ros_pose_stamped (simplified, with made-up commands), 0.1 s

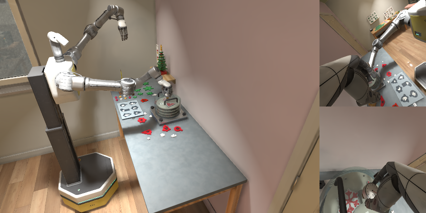R 826 -123 1015, 0 -1 -100, 69 -72 1, 24, tips 14 23 134, 15 78 135, 7 49 68, -12 46 60. L 567 277 1438, 1 0 -100, -4 100 0, 38, tips 14 -24 134, 25 -78 136, 7 -78 136, -11 -78 131. Base. Camera 269 -1566 1845, 27 81 -52, 94 -34 -3
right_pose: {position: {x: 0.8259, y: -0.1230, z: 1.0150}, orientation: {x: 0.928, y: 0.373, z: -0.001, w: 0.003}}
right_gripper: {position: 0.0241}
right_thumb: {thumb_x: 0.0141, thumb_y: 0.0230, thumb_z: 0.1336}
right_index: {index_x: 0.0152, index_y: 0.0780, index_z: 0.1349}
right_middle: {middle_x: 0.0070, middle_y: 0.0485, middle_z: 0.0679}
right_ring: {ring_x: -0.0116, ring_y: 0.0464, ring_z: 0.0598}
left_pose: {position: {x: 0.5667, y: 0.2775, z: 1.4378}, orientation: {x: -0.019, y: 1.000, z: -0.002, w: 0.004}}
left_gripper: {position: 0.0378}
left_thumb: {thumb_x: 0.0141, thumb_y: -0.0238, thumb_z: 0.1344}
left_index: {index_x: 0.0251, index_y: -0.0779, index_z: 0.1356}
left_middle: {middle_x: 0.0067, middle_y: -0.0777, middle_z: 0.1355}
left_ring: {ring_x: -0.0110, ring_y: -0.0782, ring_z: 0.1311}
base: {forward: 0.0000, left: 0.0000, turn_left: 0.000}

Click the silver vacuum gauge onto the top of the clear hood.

right_pose: {position: {x: 0.8253, y: -0.1224, z: 1.0085}, orientation: {x: 0.928, y: 0.373, z: -0.001, w: 0.003}}
right_gripper: {position: 0.0086}
right_thumb: {thumb_x: 0.0121, thumb_y: 0.0619, thumb_z: 0.1196}
right_index: {index_x: 0.0232, index_y: 0.0349, index_z: 0.1169}
right_middle: {middle_x: 0.0070, middle_y: 0.0481, middle_z: 0.0683}
right_ring: {ring_x: -0.0116, ring_y: 0.0462, ring_z: 0.0601}
left_pose: {position: {x: 0.5668, y: 0.2778, z: 1.4376}, orientation: {x: -0.019, y: 1.000, z: -0.002, w: 0.004}}
left_gripper: {position: 0.0380}
left_thumb: {thumb_x: 0.0144, thumb_y: -0.0243, thumb_z: 0.1338}
left_middle: {middle_x: 0.0067, middle_y: -0.0772, middle_z: 0.1355}
left_ring: {ring_x: -0.0109, ring_y: -0.0775, ring_z: 0.1311}
base: {forward: 0.0000, left: -0.0001, turn_left: 0.000}
